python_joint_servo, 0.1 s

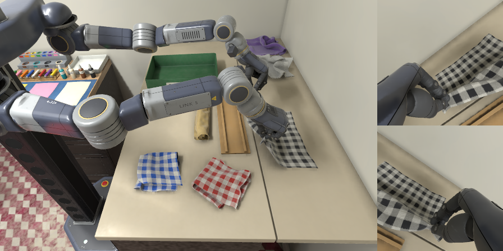R joints 8 93 -84 21 85 -57 13, 778 -147 130, -1 12 -99, 100 3 -1, 0, tips 16 40 126, 24 50 125, 8 50 126, -10 43 56, -22 42 51. L joints -4 90 -46 13 49 -61 8, 777 70 133, -2 -12 -99, -99 12 0, 0, tips 14 -41 125, 23 -46 124, 6 -52 126, -10 -43 56, -22 -42 51. Torso joints 605. Base. Camera 602 -631 641, -8 71 -70, 100 4 -7
right.servo_j([0.147, 1.616, -1.469, 0.360, 1.479, -0.995, 0.224])
right.gripper.move(0.000)
right.move_thumb(0.016, 0.040, 0.126)
right.move_index(0.024, 0.050, 0.125)
right.move_middle(0.008, 0.050, 0.126)
right.move_ring(-0.010, 0.043, 0.056)
right.move_little(-0.022, 0.042, 0.051)
left.servo_j([-0.069, 1.563, -0.807, 0.218, 0.850, -1.058, 0.145])
left.gripper.move(0.000)
left.move_thumb(0.014, -0.041, 0.125)
left.move_index(0.023, -0.046, 0.124)
left.move_middle(0.006, -0.052, 0.126)
left.move_ring(-0.010, -0.043, 0.056)
left.move_little(-0.022, -0.042, 0.051)
torso.move(0.605)
base.move(0.000, 0.000, 0.000)

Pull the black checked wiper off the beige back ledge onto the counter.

right.servo_j([0.151, 1.607, -1.458, 0.367, 1.464, -0.992, 0.227])
right.move_thumb(0.017, 0.062, 0.117)
right.move_index(0.021, 0.041, 0.122)
right.move_middle(0.006, 0.041, 0.121)
right.move_ring(-0.010, 0.042, 0.056)
right.move_little(-0.021, 0.042, 0.051)
left.servo_j([-0.069, 1.555, -0.800, 0.216, 0.844, -1.052, 0.142])
left.move_thumb(0.017, -0.059, 0.117)
left.move_index(0.021, -0.039, 0.121)
left.move_middle(0.005, -0.043, 0.121)
left.move_ring(-0.010, -0.044, 0.056)
left.move_little(-0.021, -0.042, 0.051)
torso.move(0.626)
